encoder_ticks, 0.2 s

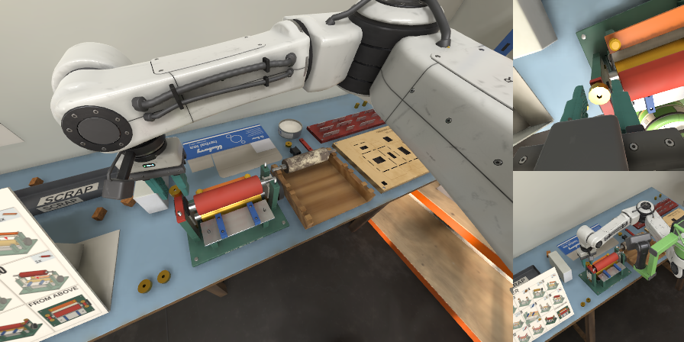R joints 21 98 -92 113 96 -85 104, 780 236 159, 0 0 -100, -22 -98 0, 34. Torso joints 357. Base. Head -25 50. Camera 512 162 474, 58 -27 -76, -43 -91 0
2284,3161,1001,3331,3146,1078,3234,34,357,0,0,2048,1762,2615

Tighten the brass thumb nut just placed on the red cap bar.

2284,3150,1009,3331,3138,1067,2934,34,357,0,0,2048,1762,2615
